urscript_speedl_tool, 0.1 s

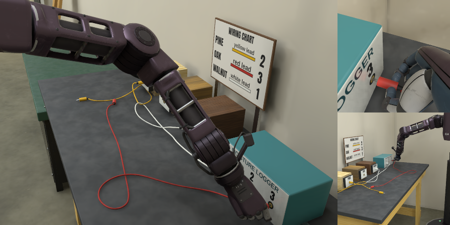R 216 546 568, 42 83 36, 38 20 -90, 3, tips 14 28 90, 15 48 92, 6 37 53, -8 35 47, -18 35 43. Base. Camera 586, 1 46 89, 100 -2 0

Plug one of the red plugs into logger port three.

speedl(in_tool([0.019, -0.004, 0.012, 0.00, 0.00, 0.00]), a=5)
rq_move(255)
set_thumb([0.000, 0.000, 0.000])
set_index([0.000, 0.000, 0.000])
set_middle([0.000, 0.000, 0.000])
set_ring([0.000, 0.000, 0.000])
set_little([0.000, 0.000, 0.000])
set_base([0.000, 0.000, 0.00])
